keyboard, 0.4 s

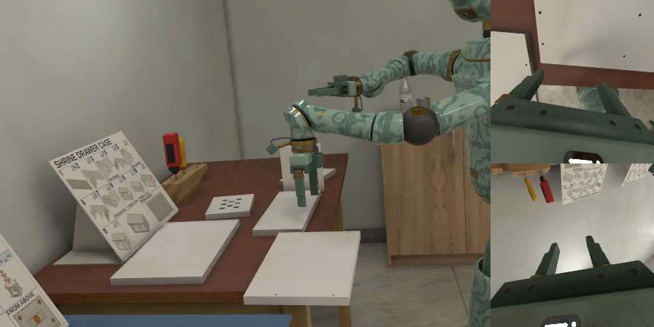R 211 196 1923, -94 0 -34, 34 -1 -94, 50. L 119 416 1474, 0 100 -2, 39 2 92, 100. Base. Camera 1297, -2 21 98, 99 11 0

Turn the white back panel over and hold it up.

B 34 -96 3.7
